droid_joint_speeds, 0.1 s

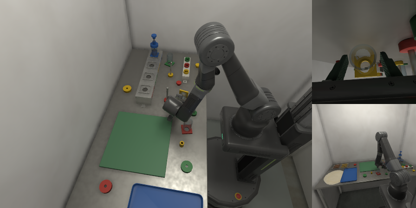R joints -12 49 115 -53 57 -17, 414 -116 23, -18 -73 -66, 97 -24 0, 64. Torso joints 466. Base. Camera 433 556 824, 12 -61 -78, -99 -17 -2

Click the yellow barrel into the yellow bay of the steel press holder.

[-0.03, 0.01, -0.01, 0.03, 0.02, -0.01, 0.78, 0.000, 0.000, 0.000, 0.00]
